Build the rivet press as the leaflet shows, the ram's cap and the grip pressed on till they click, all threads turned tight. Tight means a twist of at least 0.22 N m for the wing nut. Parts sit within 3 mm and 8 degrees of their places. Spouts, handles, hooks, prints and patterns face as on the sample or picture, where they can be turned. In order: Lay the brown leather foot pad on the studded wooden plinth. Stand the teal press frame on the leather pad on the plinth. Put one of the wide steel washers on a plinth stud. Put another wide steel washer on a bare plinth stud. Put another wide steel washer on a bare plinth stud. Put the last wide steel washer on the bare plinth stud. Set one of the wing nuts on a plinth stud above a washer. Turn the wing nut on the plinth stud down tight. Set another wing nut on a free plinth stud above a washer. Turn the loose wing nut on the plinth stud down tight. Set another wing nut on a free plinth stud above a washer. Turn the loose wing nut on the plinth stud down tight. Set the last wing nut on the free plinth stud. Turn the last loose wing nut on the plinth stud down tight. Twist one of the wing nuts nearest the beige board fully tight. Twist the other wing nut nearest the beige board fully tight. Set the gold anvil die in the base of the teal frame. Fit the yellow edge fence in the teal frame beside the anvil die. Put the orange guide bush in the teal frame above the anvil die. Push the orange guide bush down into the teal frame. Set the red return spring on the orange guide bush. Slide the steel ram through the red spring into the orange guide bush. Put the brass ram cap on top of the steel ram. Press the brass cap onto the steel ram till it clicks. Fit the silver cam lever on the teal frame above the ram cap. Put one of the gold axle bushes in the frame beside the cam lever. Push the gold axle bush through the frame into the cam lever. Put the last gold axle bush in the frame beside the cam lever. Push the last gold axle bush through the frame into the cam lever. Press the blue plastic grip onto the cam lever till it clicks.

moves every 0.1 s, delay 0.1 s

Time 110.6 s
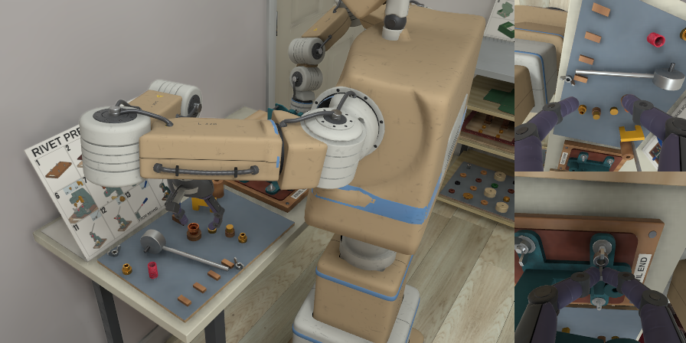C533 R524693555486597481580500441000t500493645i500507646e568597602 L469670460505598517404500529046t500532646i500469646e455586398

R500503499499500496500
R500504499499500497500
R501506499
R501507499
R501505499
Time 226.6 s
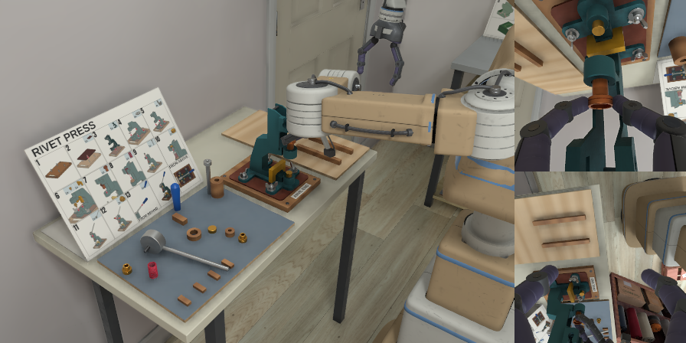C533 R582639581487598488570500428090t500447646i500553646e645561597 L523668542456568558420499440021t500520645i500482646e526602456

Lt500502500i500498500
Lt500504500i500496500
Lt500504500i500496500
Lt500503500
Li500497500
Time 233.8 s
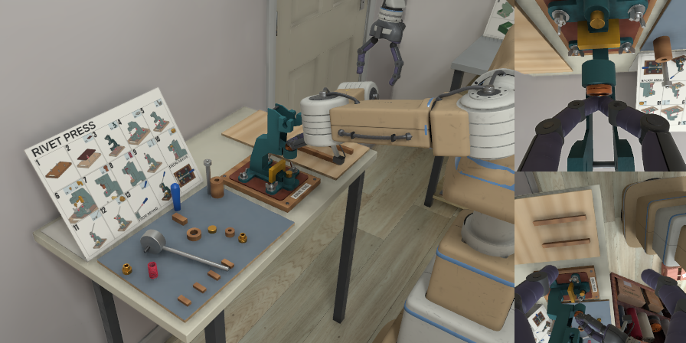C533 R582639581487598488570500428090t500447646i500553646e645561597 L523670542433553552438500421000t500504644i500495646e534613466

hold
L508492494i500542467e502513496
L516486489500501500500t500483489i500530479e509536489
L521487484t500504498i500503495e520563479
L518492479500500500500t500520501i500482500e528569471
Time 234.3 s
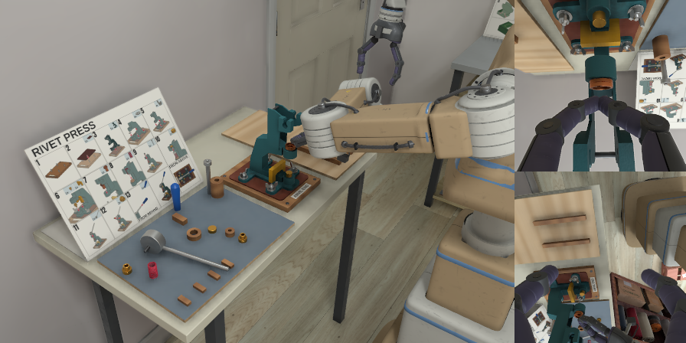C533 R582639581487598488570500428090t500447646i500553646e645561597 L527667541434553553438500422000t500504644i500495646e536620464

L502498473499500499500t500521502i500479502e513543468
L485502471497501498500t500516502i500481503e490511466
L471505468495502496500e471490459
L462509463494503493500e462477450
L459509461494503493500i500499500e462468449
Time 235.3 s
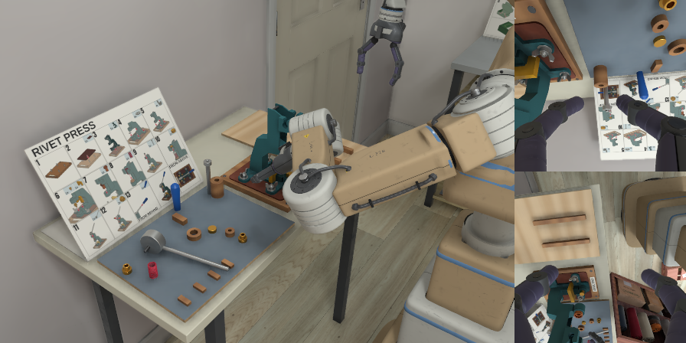C533 R582639581487598488570500428090t500447646i500553646e645561597 L501674507444570545435498424034t500525646i500475647e526625420

L457510462496490501500
L458510463497489501500
L458511463497489501500
L458511463498491501500
L457512462500492500500
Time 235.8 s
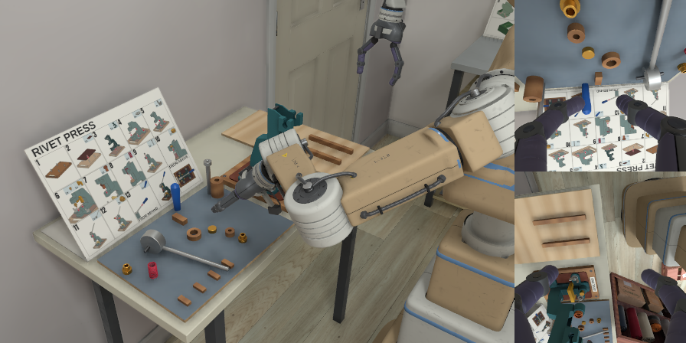C533 R582639581487598488570500428090t500447646i500553646e645561597 L480680489438572531448492415033t500525646i500475647e526622409

L458512463502493499500
L457513463503495499500e500495492
L458513464504496498500
L459512466504496498500
L464512470504496498500
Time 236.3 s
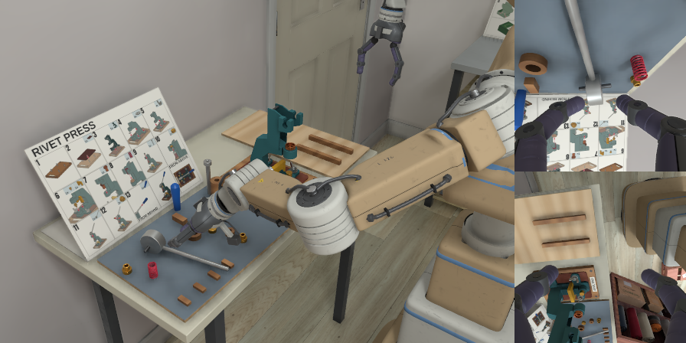C533 R582639581487598488570500428090t500447646i500553646e645561597 L455688467436573525460496409033t500525646i500476647e527619402

L477512480
L488513489502499500500
L497508496
L501502499
hold
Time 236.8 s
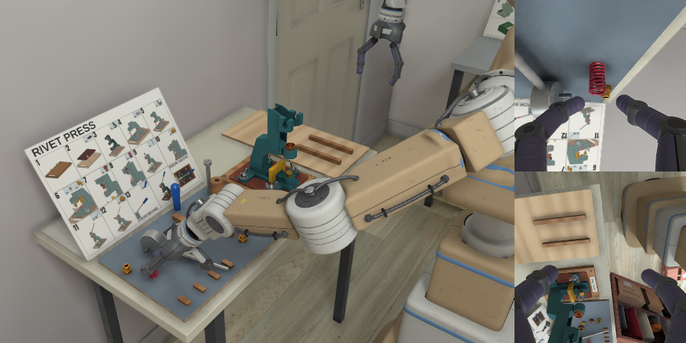C533 R582639581487598488570500428090t500447646i500553646e645561597 L443695457437573526463501407033t500525646i500476647e527621405

hold
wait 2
L502498501
L502497503
hold
hold
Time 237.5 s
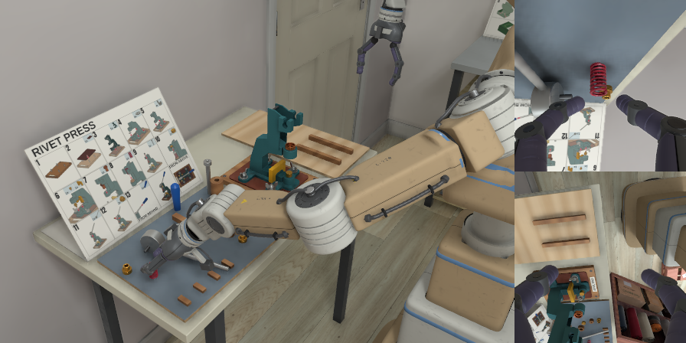C533 R582639581487598488570500428090t500447646i500553646e645561597 L443696458436573526463500407033t500525646i500476647e527622405

L502498500
hold
L502500500
L502507500
L502515500
L502516499499499500500
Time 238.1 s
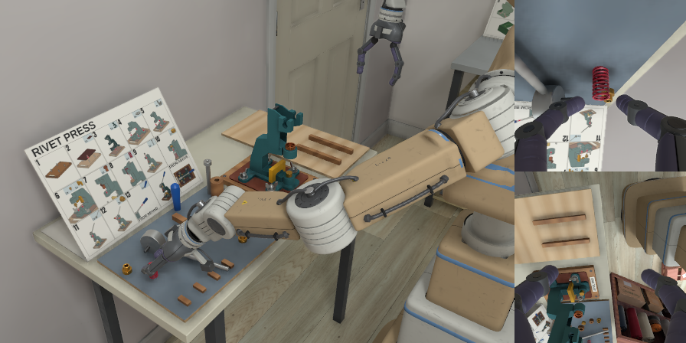C533 R582639581487598488570500428090t500447646i500553646e645561597 L443698458437573526463501407033t500525646i500476647e527622406

L503513499
L502506500
hold
hold
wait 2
Lt500496500i500505500
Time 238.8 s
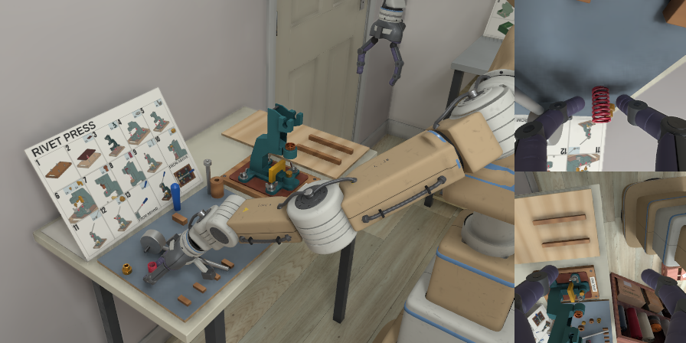C533 R582639581487598488570500428090t500447646i500553646e645561597 L443703458436573525464500407033t500525646i500476647e528626410

hold
Lt500496501i500505500
Lt500496501i500505500
Lt500495500i500505500
Lt500494500i500505500
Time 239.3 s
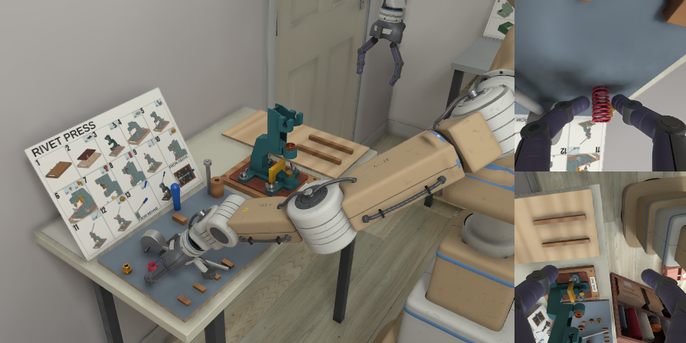C533 R582639581487598488570500428090t500447646i500553646e645561597 L443703458436573525464500407021t500520647i500482647e528626410

Lt500494500i500506500
Lt500497499i500505498
Lt500494497i500511495
Lt500490495i500517492
Lt500489495
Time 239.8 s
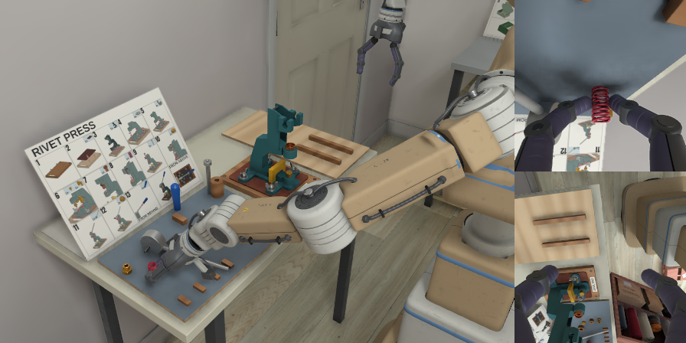C533 R582639581487598488570500428090t500447646i500553646e645561597 L443703458436573525464500407015t500517646i500485646e528625410

Lt500488495i500516493
hold
Lt500489496
hold
L502496500
L503488501
L507479504501501500500
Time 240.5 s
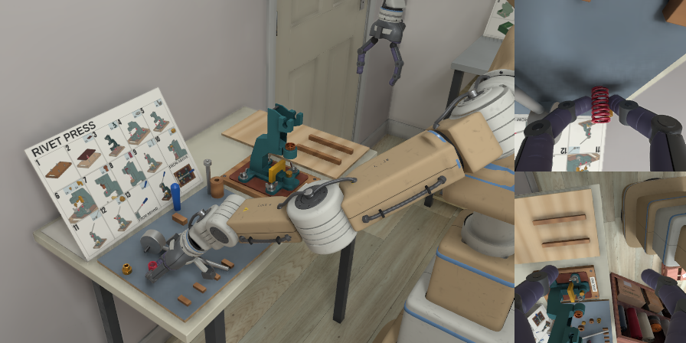C533 R582639581487598488570500428090t500447646i500553646e645561597 L443703458437573525464500407014t500516646i500485646e528625409

L518478514501503500500
L530482525501505499500
L538484533502507499500
L544483539502508499500e499496497
L546482540502508499500
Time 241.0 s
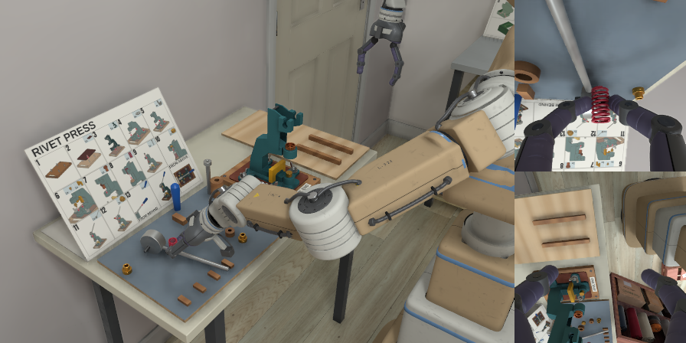C533 R582639581487598488570500428090t500447646i500553646e645561597 L456693470439573531456502410014t500516646i500485646e528622403

L545482540502508499500
L545483540502509498500
L545483540502509498500
L545483539502508499500
L546482540502508499500
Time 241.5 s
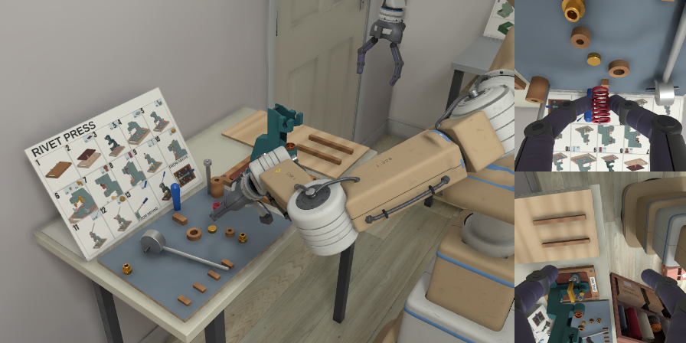C533 R582639581487598488570500428090t500447646i500553646e645561597 L480685492447573543443506418014t500516646i500485646e527622405

L545482539502508498500e495501526
L545482540501508498500
L546483540501508498500
L546483539502508498500
L546482539502508498500
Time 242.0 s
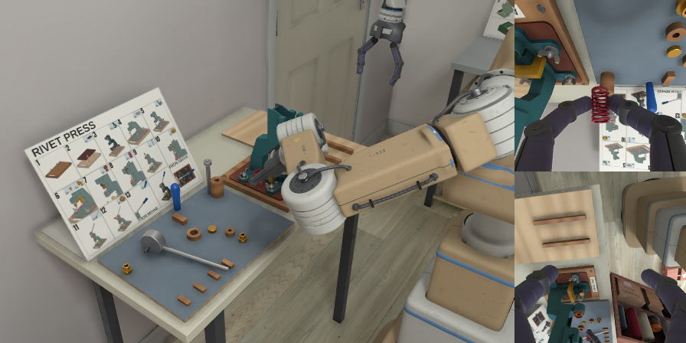C533 R582639581487598488570500428090t500447646i500553646e645561597 L504676513455573552432510427014t500516646i500485646e525624419

L546482540501509498500
L544483539501508498500
L540484537501507498500
L525487531501506499500
L509491526501504499500
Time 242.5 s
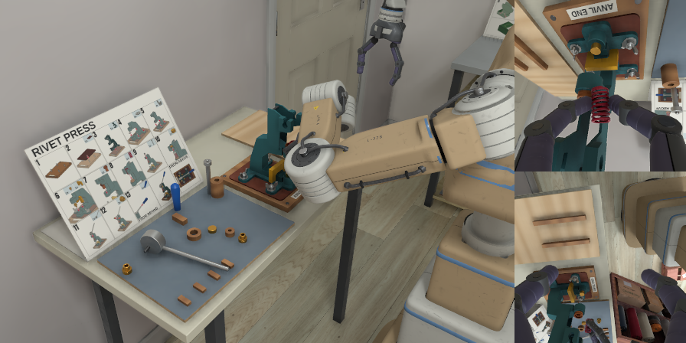C533 R582639581487598488570500428090t500447646i500553646e645561597 L526668534465573559423515438014t500516646i500485646e528625441

L495495520
L488498514500501500500
L491499507
L497498501
hold
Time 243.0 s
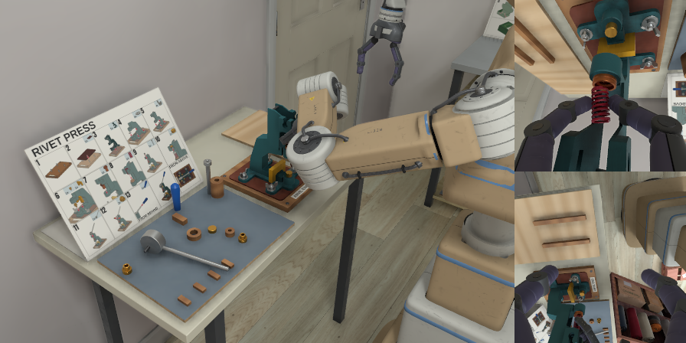C533 R582639581487598488570500428090t500447646i500553646e645561597 L523667543468573560421515440014t500516646i500485646e529623448

hold
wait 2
L500499497
hold
L501499497
hold
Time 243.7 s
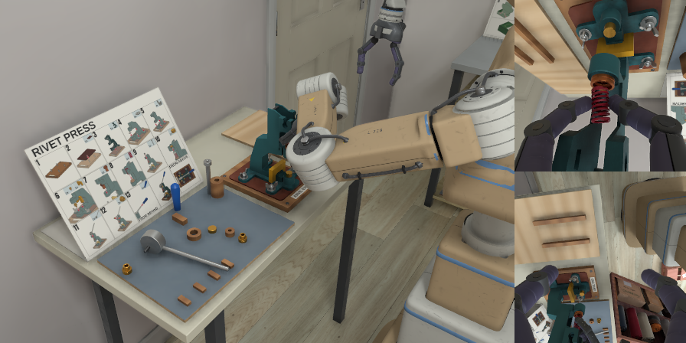C533 R582639581487598488570500428090t500447646i500553646e645561597 L523667542467573561421515440014t500516646i500485646e529623447

hold
hold
L500500500
L499501501500500499500
L499501500
L500500499
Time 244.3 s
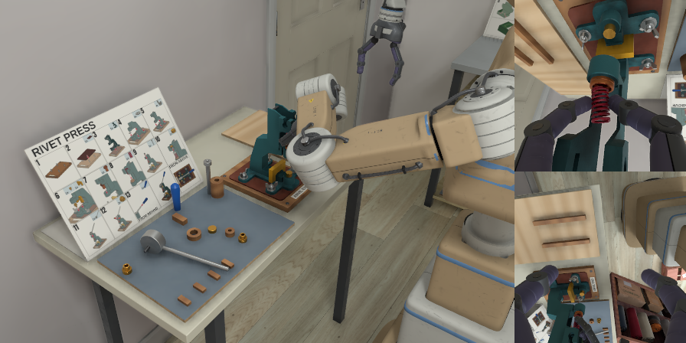C533 R582639581487598488570500428090t500447646i500553646e645561597 L523668543468573560422515440014t500516646i500485646e529623447

L500500497500500501500
L500500497498500503500
L502501499494500507500
L504501502492500511500
L503500502494500509500e505492519
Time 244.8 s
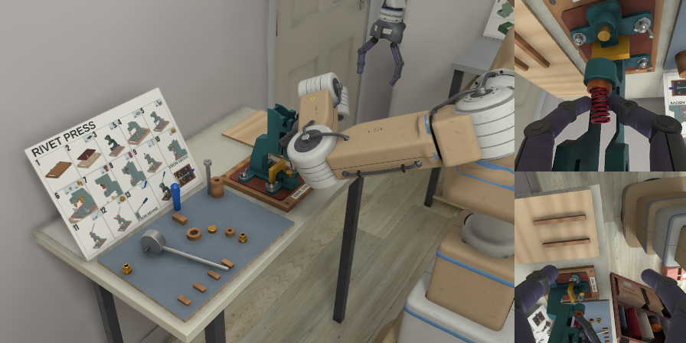C533 R582639581487598488570500428090t500447646i500553646e645561597 L522669542463574557421507439014t500516646i500485646e529623449

hold
hold
hold
Lt500492497i500513496
Lt500497499i500504499
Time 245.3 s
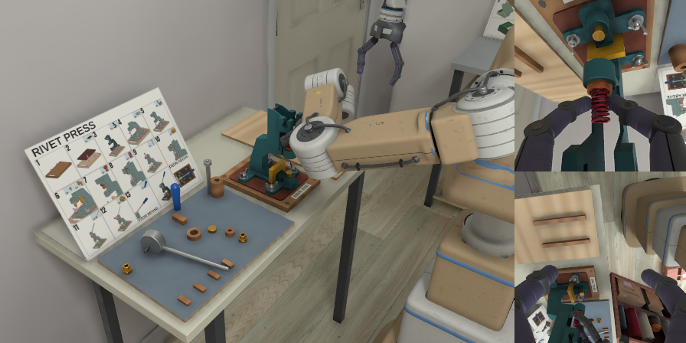C533 R582639581487598488570500428090t500447646i500553646e645561597 L523669543459574554421500439014t500516646i500485646e531621454

Lt500501500i500499500
Lt500503500i500497500
Lt500505500i500495500
Lt500506500i500494500
Lt500504500i500496500
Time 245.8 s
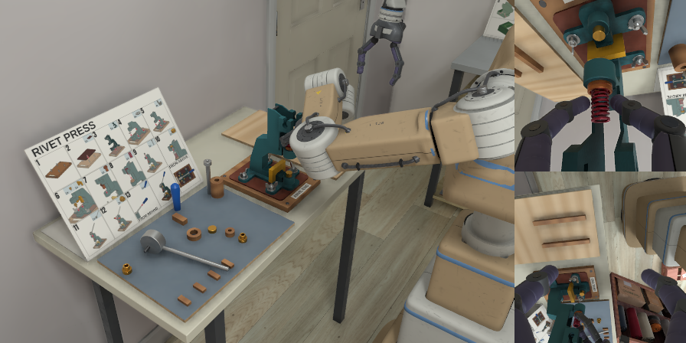C533 R582639581487598488570500428090t500447646i500553646e645561597 L523669543459574554421500439023t500520646i500480647e531621454

hold
hold
hold
L509497492
L517496486
L518496481e500500499
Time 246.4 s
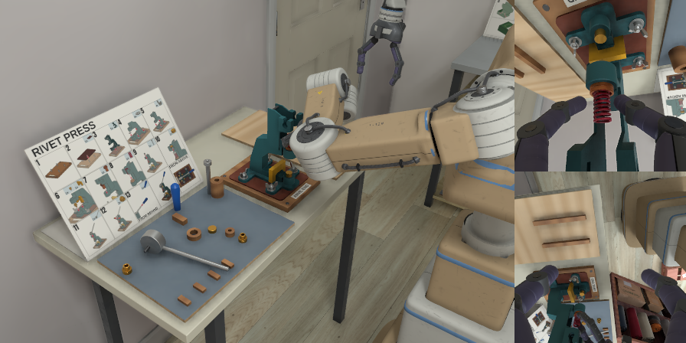C533 R582639581487598488570500428090t500447646i500553646e645561597 L525669541459574554420500439029t500523646i500478647e531621454

L512496479e495492497
L496496472e486483483
L480498463e479477465
L470499456e480483450
L468499454e486490444
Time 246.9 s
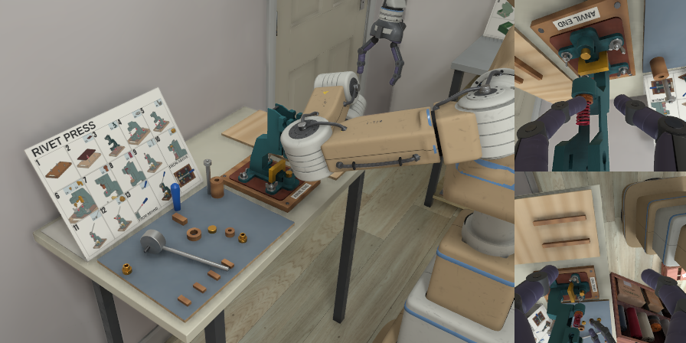C533 R582639581487598488570500428090t500447646i500553646e645561597 L524668527459573554421500439029t500523646i500478647e525616446

L474498461e493496451
L482498473e498497466
L491498486
hold
hold
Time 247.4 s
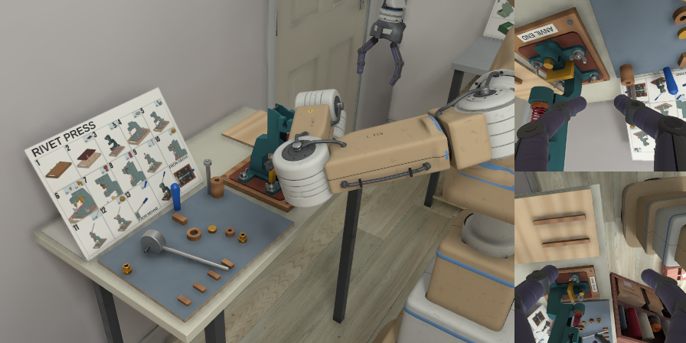C533 R582639581487598488570500428090t500447646i500553646e645561597 L513668512459574554420501439029t500523646i500478647e521614424

L501499500
hold
hold
B504502497
B511505492
B520508487
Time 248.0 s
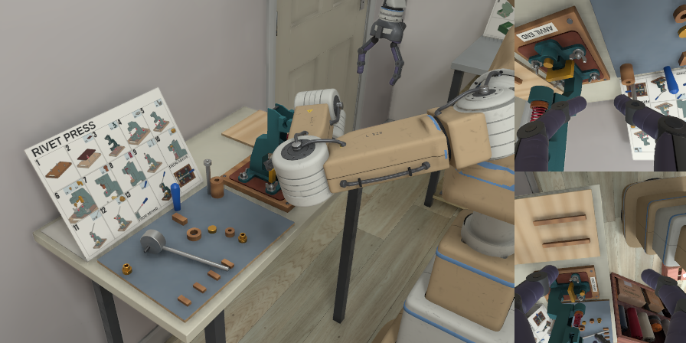C533 R582639581487598488569500428090t500447646i500553646e645561597 L513668513459574554420500440029t500523646i500478647e520614424

B527511483
B533513480
B537515477
B540516475
B541516474
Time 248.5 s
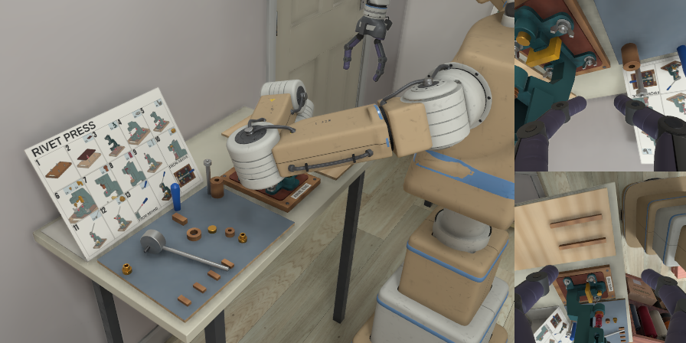C533 R573640589487598489565500424090t500447646i500553646e637561600 L500668525463574556417500445029t500523646i500478647e502614436

B540516475
B536514478
B532513480
B526510484
B518507489
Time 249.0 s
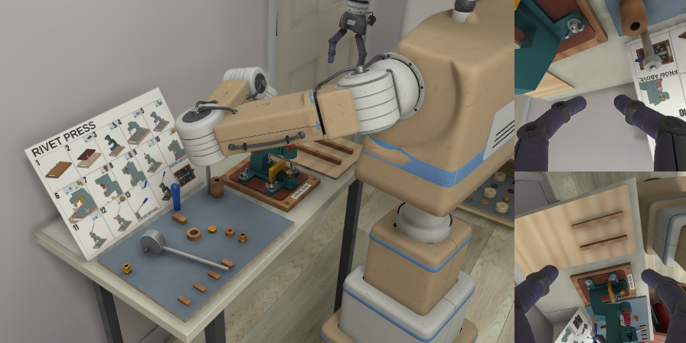C533 R562639601485598490557500418090t500447646i500553646e627561606 L483668544468574560412500453029t500523646i500478647e478614453

B509504494
hold
hold
hold
hold
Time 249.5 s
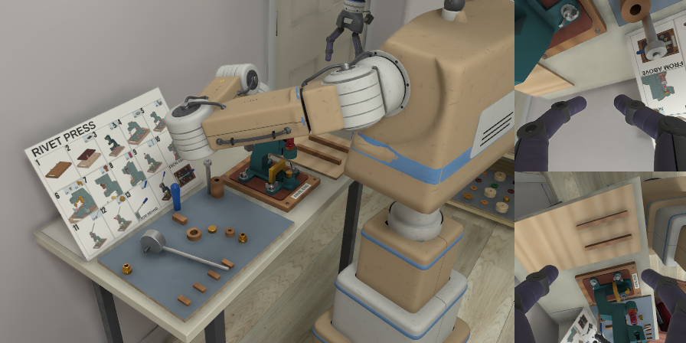C533 R561639602485598490556500417090t500447646i500553646e625561607 L480668547469574560411500454029t500523646i500478647e473613458

hold
hold
hold
L501498499499500500500t500501500i500499500
L497499497495503498500t500503500i500497500
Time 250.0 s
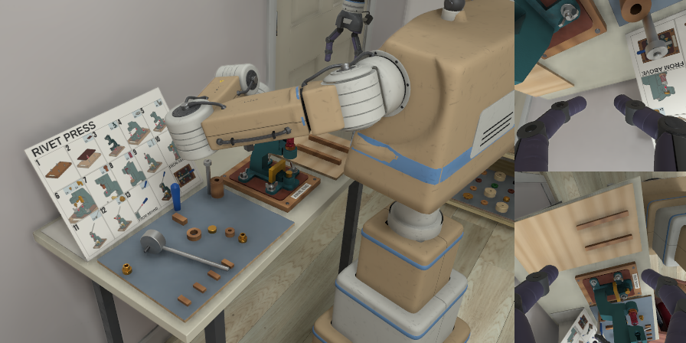C533 R560639602485598490556500417090t500447646i500553646e625561607 L480668547469574560411500454029t500523646i500478647e473614458

L492499495489506495500
L488500491482509492500e497476513
L485500489476511491500e497464521
L483501487473512491500e502458532
L483501487471513491500e510457544
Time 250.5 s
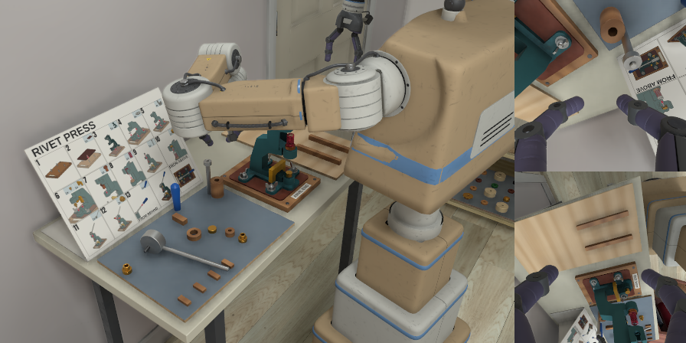C533 R560639602485598490556500417090t500447646i500553646e625561607 L474669543486591539405500468034t500526646i500475647e471604463

L485500488473512493500e518463550
L486500490476510495500e525472554
L490504493484506497500e522486542
L496507496492503499500e515495525
L499506496
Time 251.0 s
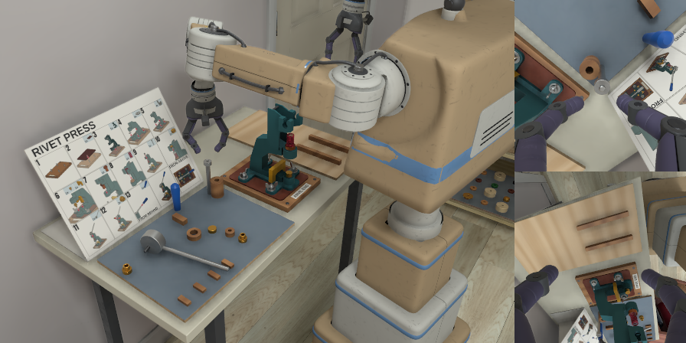C533 R560640603485598490556500417090t500447646i500553646e625561607 L468672537501600502401501484035t500526646i500475647e479588485

L500502498
hold
hold
hold
hold
L502508498
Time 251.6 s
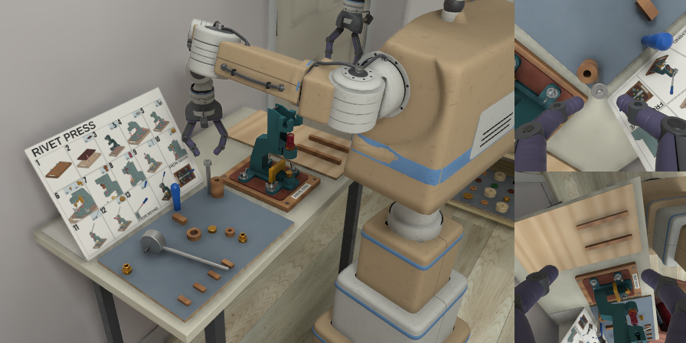C533 R560639603485598490556500417090t500447646i500553646e625561607 L467673537500600500401500485035t500526646i500475647e481587487

L502517497e504507506
L501518498e503507506
L501513499500500501500
L501508498
hold
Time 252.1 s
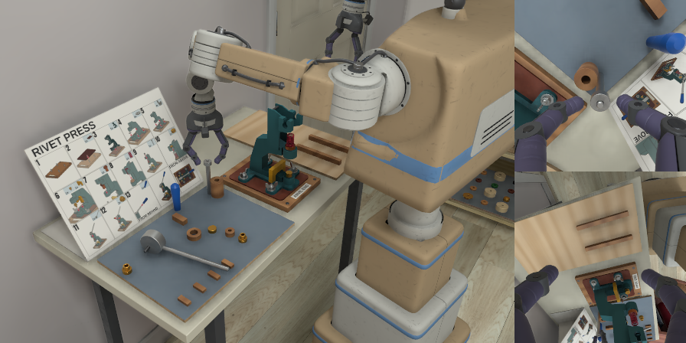C533 R560640603485598490556500417090t500447646i500553646e625561607 L467680537500600500401500485035t500526646i500475647e482590488

hold
hold
Lt500495500i500506500
hold
Lt500495500i500506500
Lt500495500i500506500
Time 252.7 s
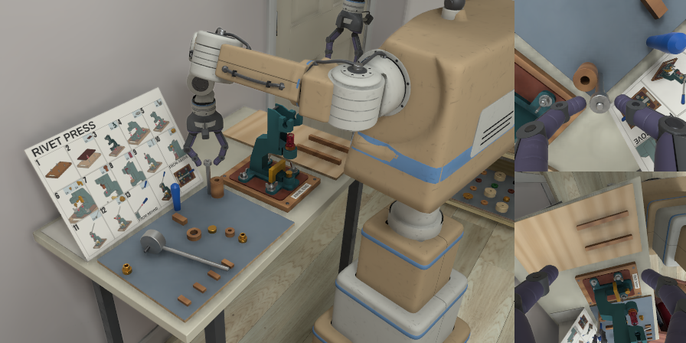C533 R560639603485598490556500417090t500447646i500553646e625561607 L467681537500600500401500485027t500522646i500478647e482591488

Lt500495500i500506500
Lt500495500i500506500
Lt500498499i500505498
Lt500492497i500513495
Lt500487494i500521490
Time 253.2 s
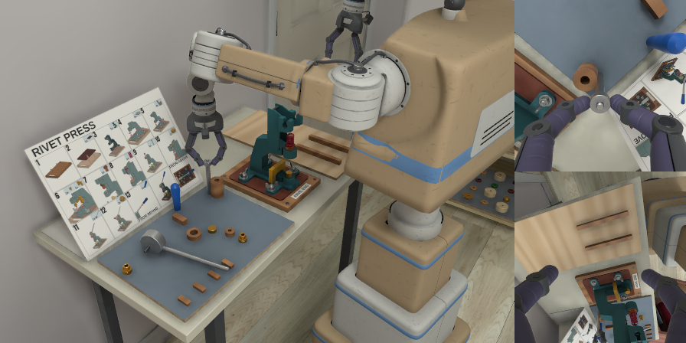C533 R560639603485598490556500417090t500447646i500553646e625561607 L467681537500600500401500485018t500518647i500483648e482590488

Lt500484493i500522489
Li500522490
hold
hold
hold
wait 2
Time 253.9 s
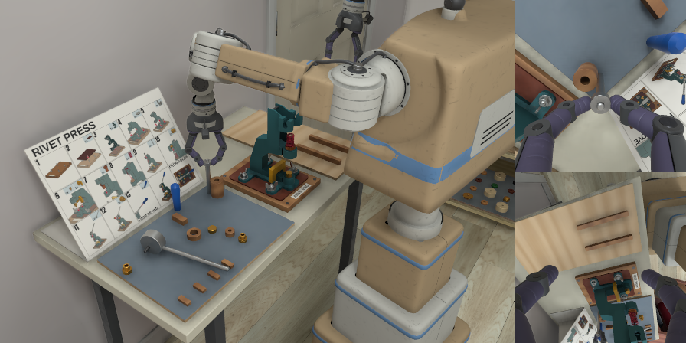C533 R560639603485598490556500417090t500447646i500553646e625561607 L467681537500600500401500485016t500517646i500485646e482591488

hold
L502486499
L502474499
L502466498e501479499
L504466495500501500500e502475498
L514468489500504501500e499470490
